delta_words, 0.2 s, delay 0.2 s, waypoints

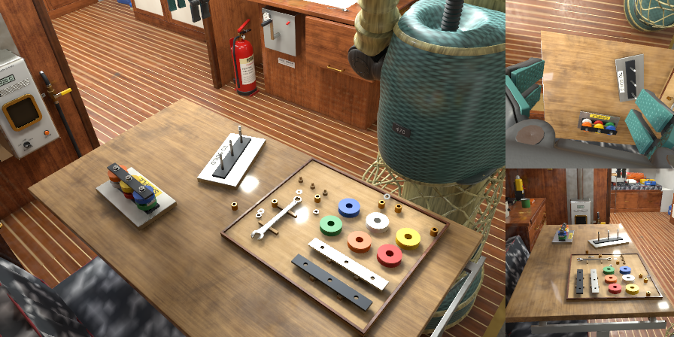R -215 436 1194, 0 100 0, 62 0 -78, 112. Camera 1653, -6 64 76, 100 9 0

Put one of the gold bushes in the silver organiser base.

R right 2 down 2 near 10 close 40
